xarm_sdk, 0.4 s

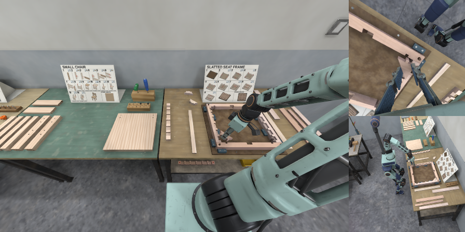R 367 -169 102, 11 10 -99, -71 71 -1, 30. Base. Head 0 49. Camera -3 135 688, 66 0 -75, 0 -100 0
arm.set_servo_cartesian([366.8, -168.7, 102.1, -179.6, 8.5, -134.9])
arm.set_gripper_position(185)
base.move(0.0, 0.0, 0.0)
head.move(0.0, 48.8)

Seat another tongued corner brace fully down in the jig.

arm.set_servo_cartesian([361.5, -172.2, 94.1, -179.7, 8.0, -135.1])
arm.set_gripper_position(136)
base.move(0.0, -0.1, 0.0)
head.move(-0.1, 48.6)
